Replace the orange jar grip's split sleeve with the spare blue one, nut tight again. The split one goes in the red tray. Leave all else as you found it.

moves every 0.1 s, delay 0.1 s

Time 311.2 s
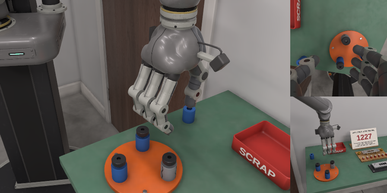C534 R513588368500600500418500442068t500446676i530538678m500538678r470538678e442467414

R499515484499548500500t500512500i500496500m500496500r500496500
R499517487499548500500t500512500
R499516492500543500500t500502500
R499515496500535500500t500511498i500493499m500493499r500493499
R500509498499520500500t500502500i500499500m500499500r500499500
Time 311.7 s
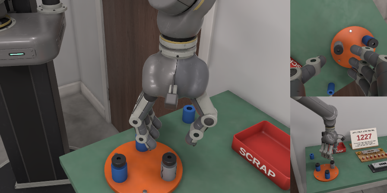C534 R513597361500600501404499527051t500459676i530533678m500533678r470533678e450472415

Rt500510498i500496499m500496499r500496499
Rt500501500i500503500m500503500r500503500
R499500500500500500500t500500501
hold
R500501500t500502501i500498501m500498501r500498501
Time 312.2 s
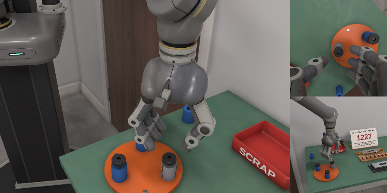C534 R513598361500600500408500538044t500465675i530532678m500532678r470532678e452474416

R500508500t500503499i500499500m500499500r500499500
R500516499t500512497i500493499m500494499r500494499
R500520499t500503500i500498500m500498500r500498500
R500520499t500509498i500495499m500495499r500495499
R499517500t500497502i500501501m500501501r500501501
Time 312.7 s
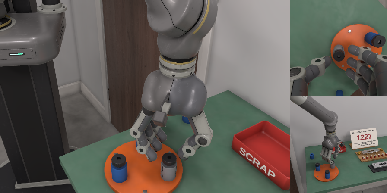C534 R513606361499600500407499538034t500471675i530528678m500529678r470529678e455476414

R499514500t500496501
R500508500
Ri500501500m500501500r500501500
hold
hold
R500500499500499499500t500503500i500495500m500495500r500495500
